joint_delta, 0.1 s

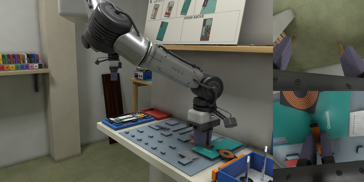R joints 13 53 -37 74 58 -63 -111, 403 -511 21, 0 0 -100, -88 -48 0, 11. L joints -19 52 -45 138 17 -86 62, 140 235 114, 0 0 -100, 0 100 0, 94. Torso joints 527. Base. Camera 122 -1128 314, 11 97 -21, 99 -11 1

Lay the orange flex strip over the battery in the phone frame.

R500499500498500501499497 B500500500
